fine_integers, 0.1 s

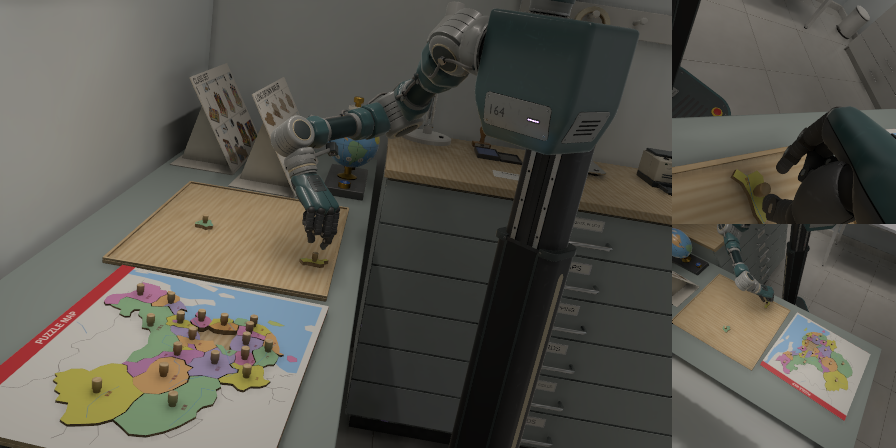R 235 -300 63, 0 0 -100, -5 100 0, 11, tips 15 29 124, 15 65 125, 6 44 74, -10 40 66, -21 39 60. Base. Camera 1080 677 564, -63 -70 -33, -76 63 14
23515,-29982,6340,-751,31398,48,1082,1467,2850,12439,1533,6512,12512,640,4353,7420,-963,4033,6620,-2094,3941,5978,0,0,0

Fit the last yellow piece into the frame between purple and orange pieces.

23530,-29925,6117,-751,31393,47,1086,1480,2822,12444,1522,6486,12505,627,4312,7382,-970,4025,6558,-2113,3946,5944,3,1,3
